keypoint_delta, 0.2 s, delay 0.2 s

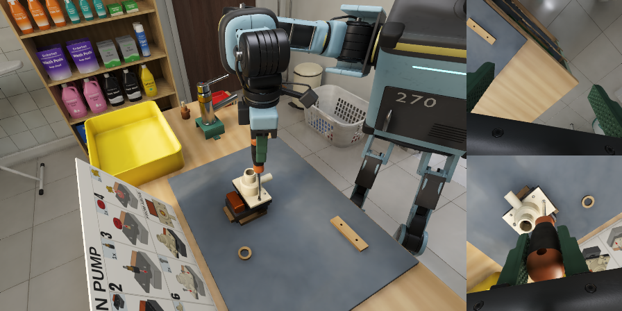R 27 379 446, -4 100 0, 1 0 -100, 31. L 430 261 306, 0 100 0, 84 0 -54, 110. Base. Camera 620, -5 66 75, 100 8 0

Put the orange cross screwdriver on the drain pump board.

R500471500498500496497500505 L500500500 B500500500
